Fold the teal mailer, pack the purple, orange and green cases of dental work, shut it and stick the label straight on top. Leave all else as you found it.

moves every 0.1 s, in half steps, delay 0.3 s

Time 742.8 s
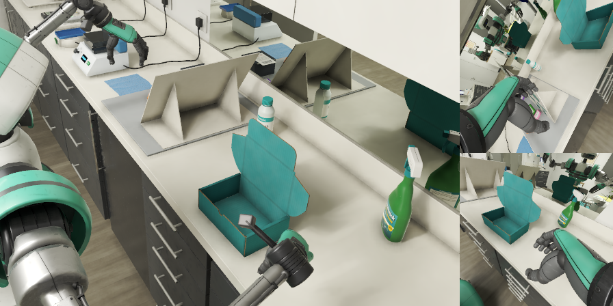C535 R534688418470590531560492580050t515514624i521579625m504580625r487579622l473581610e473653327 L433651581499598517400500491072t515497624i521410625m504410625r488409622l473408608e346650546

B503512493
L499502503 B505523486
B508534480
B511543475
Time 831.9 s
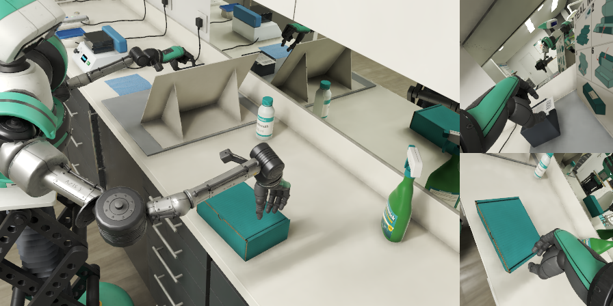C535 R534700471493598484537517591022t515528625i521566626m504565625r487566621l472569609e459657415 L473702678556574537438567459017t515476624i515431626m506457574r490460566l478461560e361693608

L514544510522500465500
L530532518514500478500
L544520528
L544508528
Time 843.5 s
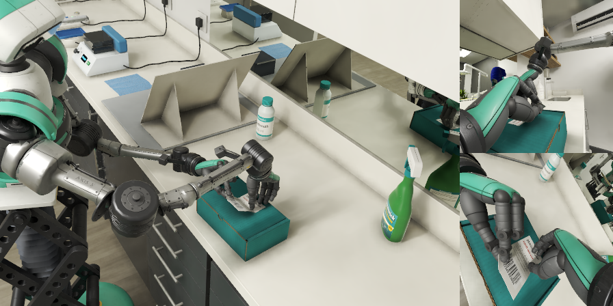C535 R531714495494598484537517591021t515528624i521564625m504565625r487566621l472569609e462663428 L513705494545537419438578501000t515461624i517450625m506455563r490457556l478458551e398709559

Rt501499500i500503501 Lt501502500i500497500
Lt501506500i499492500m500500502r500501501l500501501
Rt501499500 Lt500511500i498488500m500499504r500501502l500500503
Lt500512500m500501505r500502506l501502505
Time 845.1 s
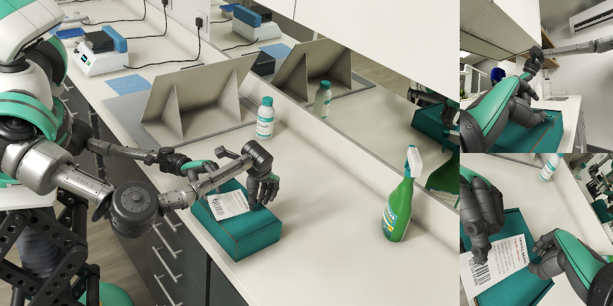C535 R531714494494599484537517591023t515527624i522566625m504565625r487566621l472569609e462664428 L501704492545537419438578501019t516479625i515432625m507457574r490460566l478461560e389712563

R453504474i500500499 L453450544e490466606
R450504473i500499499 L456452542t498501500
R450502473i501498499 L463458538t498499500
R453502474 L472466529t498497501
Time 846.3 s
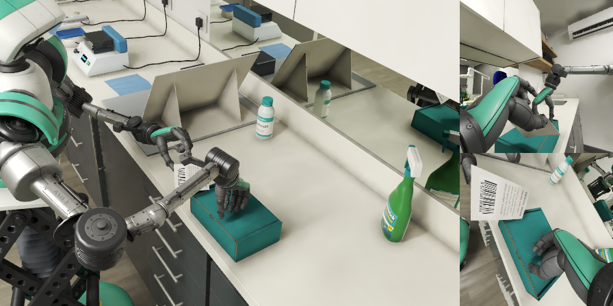C535 R510710482494598484537517591026t515526624i521567625m504567625r487568621l472570609e450663405 L480686505545536419438578501033t514487624i515423625m507457574r490460566l478461560e381699600

R569460438518478498500l500505500
R571464437518478498500l499502500
R572468439517476496500m500501500l499502500
R569470441517478496500 Lt500501500
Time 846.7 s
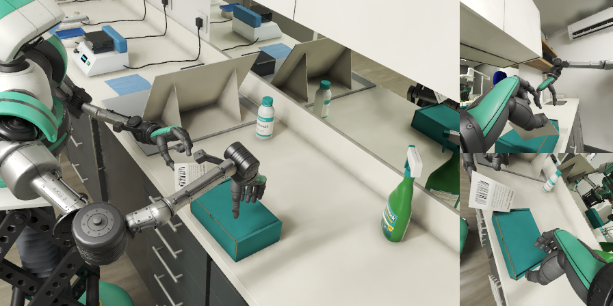C535 R521697471497600491527509596059t515510624i521584625m504584625r487585622l473586609e451658405 L480686505545536419438579501031t515486625i515423625m507457574r490460566l478461560e380700599

R560474449515482497500
R548480460512484497500 Lt501501500
R526490477
hold
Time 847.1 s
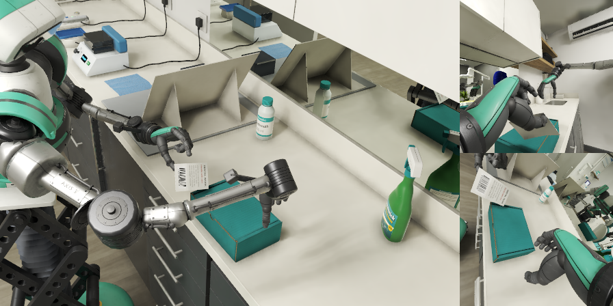C535 R537690458499600505511495599062t515508624i521585625m504585625r487586621l472588609e457656412 L480687505545537419438578501032t515486625i515423625m507457574r490460566l478461560e380700600

R501500497
hold
hold
hold
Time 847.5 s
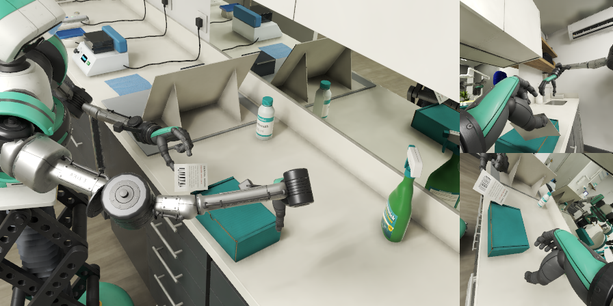C535 R542688455500600509505491599062t515508624i521585625m504585625r487586621l472588609e462652420 L480687506545536419438579501032t515487625i515423625m507457574r490460566l478461560e380700600

R504508519496506501500t500503500i500497500m500497500r500497500l500497500 L520488491i500502500
R506514537491514501500t500509500i500491500m500492500r500491500l500492500 L542480483500502500500i500508500
R509516545488518503500t500512500i500488500m500488500r500488500l500488500 L554490487t499499500i500511500
R509516542488518503500t500511500i500488500m500488500r500488500l500489500 L557504488i500511500
R508516543489516502500t500510500i500488500m500488500r500488500l500489500 L557508488i500506500
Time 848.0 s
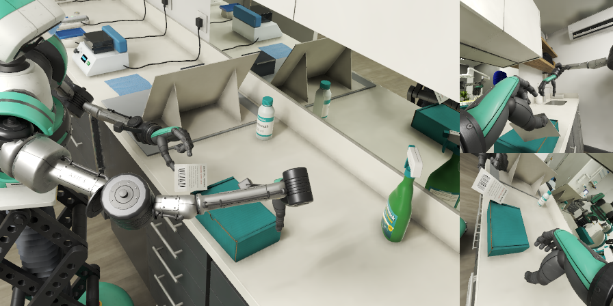C535 R542689456500600507507493599061t515509624i521585625m504585625r487586622l472587609e462652420 L481685504545536418438579501032t516487625i515423625m507457574r490460566l478461560e384698601

R508516543489516502500t500509500i500495500m500495500r500495500l500496500 L554508487500500500500t501492499i501503499r500500499l501500499
R511516544489518502500t500503500i500496500m500495500r500495500l500495500e508496519 L554508487t501492499m500500498r500500498l501500498
R512516545488518501500t500504500 L555510489500500500500t501490499i501504499
R511518544487516502500t501504499i500496500 L558510489500502500500t500493499m500500498r500499498l500500498
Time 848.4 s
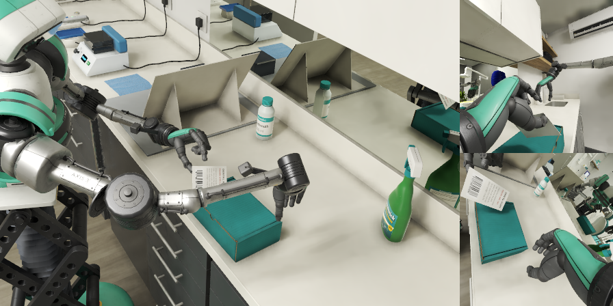C535 R544693465498600498520502598034t515521625i521570625m504571625r487571622l473573609e463654423 L494685501544536418438578502026t515486625i515435625m507457574r490460566l478461560e394699594

R511516544489516502500t500502500i500499500 L555510489i500504500
R511518541489516502500 L540516492t500496500i500504500m500500499
R509516535491514501500 L525524495t500497500
R505506521 L512518497t500496500i500504499
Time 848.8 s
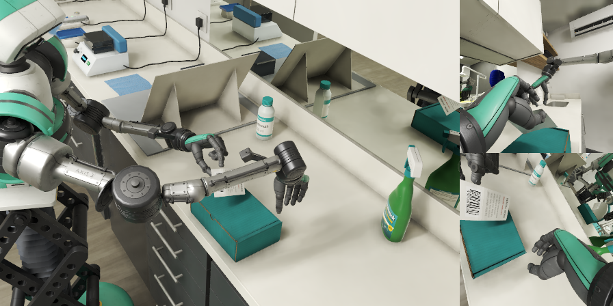C535 R546697474496599490533511594024t515527624i521566625m504566625r487567622l473569609e465653429 L506687498543536417438578502014t516476623i516438624m507456572r490460564l479461558e400704580

Lt500496500i500504499
R499500498
Lt500497500i500502500
Li500502500
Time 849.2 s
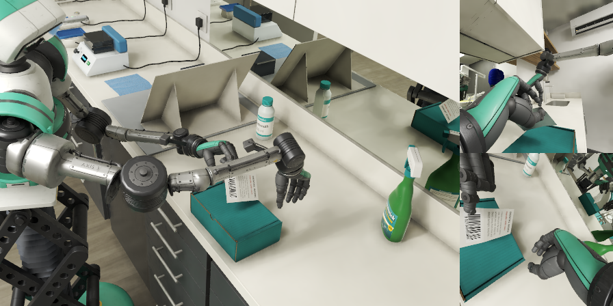C535 R548700481493599485541517590023t515528625i521566625m504566625r487566622l473568609e467653435 L513691497543536417438578502008t516472623i516442624m507457571r490459563l479461557e402706572

R500498500498500501500 Lt499497500i500502500
Li501503500
Lt500497500i500503500
Li500503500m500500499r500500499l500499499
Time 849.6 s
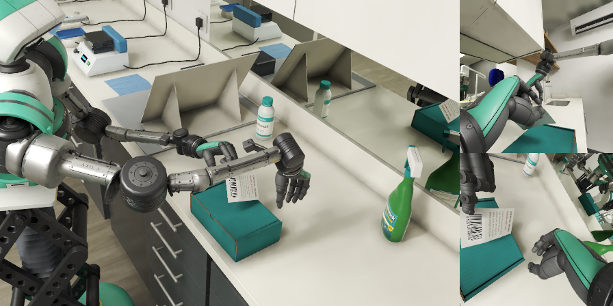C535 R548700481493599485541517590023t515528625i521566625m504566625r487566622l473568609e467653435 L513691497543536417438578502002t516468623i516445624m507457571r490459563l479461557e402706572

Lt500501501i499492502m499500504r500500502l500500502
Li499491502l500500502
Lt499502501m500500502
Lm500500501r500500502l500500501
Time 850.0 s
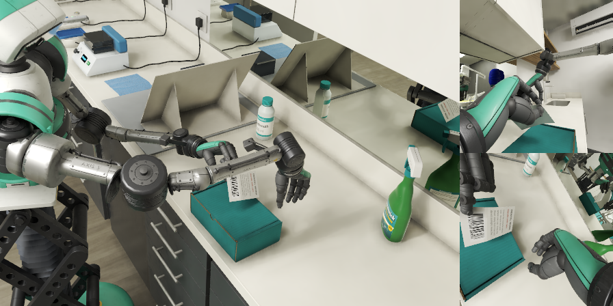C535 R548700481493598484541518590023t515528625i521566625m504566625r487566622l473568609e467652436 L513691497543536417438578502000t515465623i517449624m507456571r490459563l479461557e402706572

Lt500501501r500501501
hold
R500500500
hold
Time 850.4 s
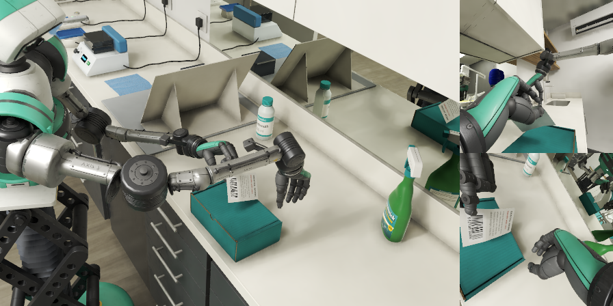C535 R548700481493598484541518590023t515528625i521566625m504566625r487566622l473568609e467652436 L513691497543536417438578502004t515467624i516440626m506456574r490459565l479461559e402706572

Lt500499500
hold
L499498496t500499499
L499496477500492500500
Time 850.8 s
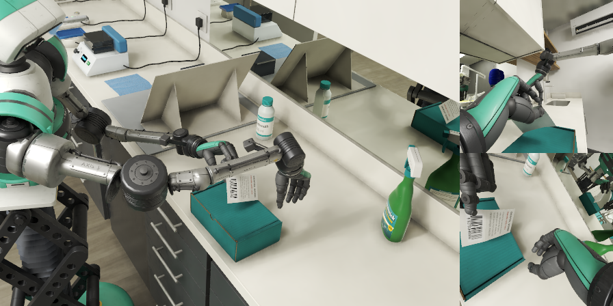C535 R548700481493598484541518590023t515528625i521566625m504566625r487566622l473568609e467652436 L513691497543536417438578502005t515468625i516440626m506457575r490460566l478461559e402706572

L501494458500484500500
L500496454500484500500
L496504459499488498500
L487520485498492497500
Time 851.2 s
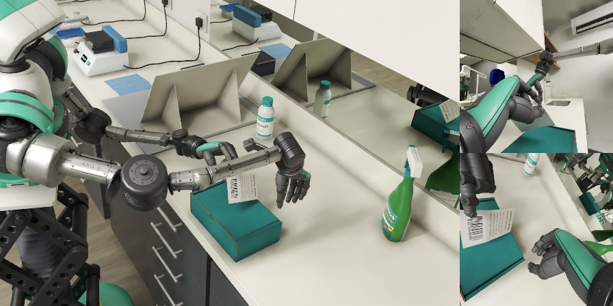C535 R548700481493598484541518590023t515528625i521566625m504566625r487566622l473568609e467652436 L513691495545537418438578501003t515467625i516440626m506457575r490460566l478461559e402706571

L478538510495496496500
L475542520494498495500e431528417
L478540517493500493500e450514442
L485536513493500493500e468506461
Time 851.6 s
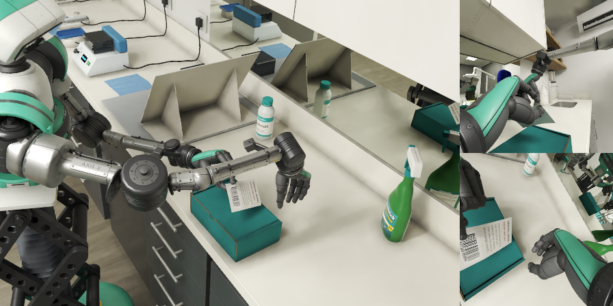C535 R548700481493598484541518590023t515528625i521566625m504566625r487566622l473568609e467652436 L512692487553535423439579494004t515467624i516440626m506457575r490460566l478461559e400708565

L488534511493498493500e479504473
L493526507e487502485
L493522505498500497500e493500490
L497512502
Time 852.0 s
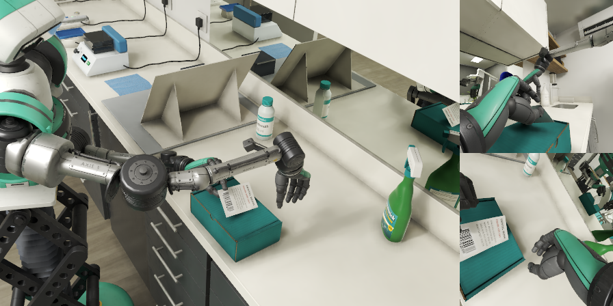C535 R548700481493598484541518590023t515528625i521566625m504566625r487566622l473568609e467652436 L507701491554529421442581490004t515467624i516440626m506457575r490460566l478461559e389712551

hold
hold
R494502502
R468512510502492499500
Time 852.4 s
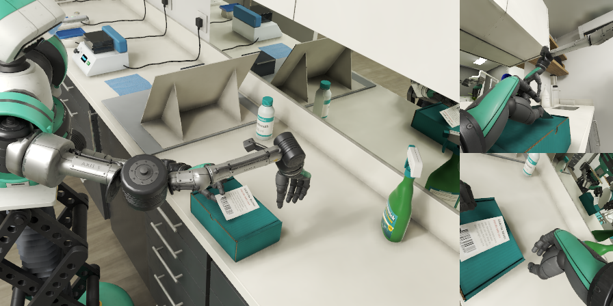C535 R548700481493598484541518590023t515528625i521566625m504566625r487566622l473568609e467652436 L506705492556525421445583488004t515467624i516440626m506457575r490460566l478461559e387712549

R438524519503486498500
R425530525504482499500 L497502499501500502500
R427532528504482499500 L497504499502500503500e501502519
R445540530503482501500 L499504503505500504500e505502528
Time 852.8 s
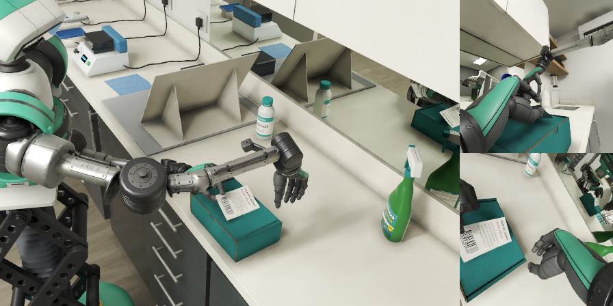C535 R545701482494599484539517591023t515528625i521566625m504566625r487566622l473568609e466654433 L506705492556525421445582488004t515467624i516440626m506457575r490460566l478461559e387712549

R466548528503484501500 L501506504505500504500e505502528
R484540519 L501506502503500505500
R493526505 L500504500503500505500
R490510492 L500502500506500505500
